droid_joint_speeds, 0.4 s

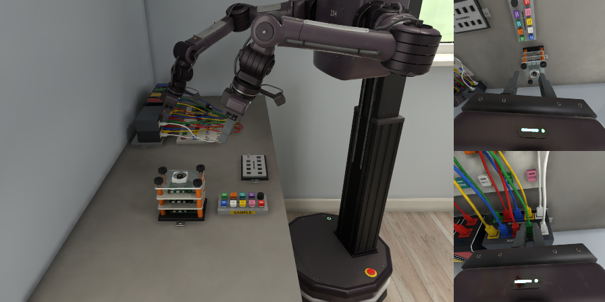R joints 86 28 -108 61 -55 -12 139, 692 -236 93, 40 -11 -91, 26 96 0, 13. L joints 92 66 -85 101 -74 -1 97, 556 294 249, 33 -17 -93, 47 88 1, 40. Torso joints 774. Base. Camera 732 1107 640, -19 -86 -47, -97 23 -3

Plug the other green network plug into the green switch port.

[0.00, 0.00, 0.00, 0.00, 0.00, 0.01, -0.01, 0.75, 0.00, 0.00, 0.00, 0.00, 0.00, 0.00, 0.00, 0.63, 0.000, 0.000, 0.000, 0.000]
